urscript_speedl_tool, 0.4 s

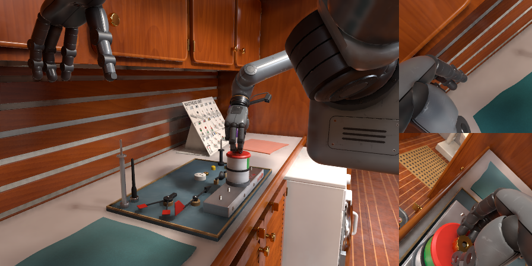R 127 225 890, 0 100 1, -37 1 -93, 22, tips 17 28 123, 25 66 125, 6 66 125, -13 41 58. L -180 -7 446, 0 100 1, 86 1 -50, 96, tips 17 13 122, 29 -106 123, 6 -107 125, -18 -107 121. Base. Camera 390, 0 20 98, 100 1 0

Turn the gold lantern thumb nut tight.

speedl(in_tool([-0.002, 0.000, 0.001, 0.00, -0.01, -2.09]), a=5) # right
rq_move(189) # right
set_thumb([0.000, -0.003, 0.001]) # right
set_index([0.000, 0.004, 0.000]) # right
set_middle([0.000, 0.004, 0.001]) # right
set_ring([0.000, -0.001, 0.003]) # right
speedl(in_tool([0.000, 0.000, 0.000, 0.00, 0.00, 0.00]), a=5) # left
rq_move(0) # left
set_thumb([0.000, 0.000, 0.000]) # left
set_index([0.000, 0.000, 0.000]) # left
set_middle([0.000, 0.000, 0.000]) # left
set_ring([0.000, 0.000, 0.000]) # left
set_base([0.000, 0.000, 0.000])
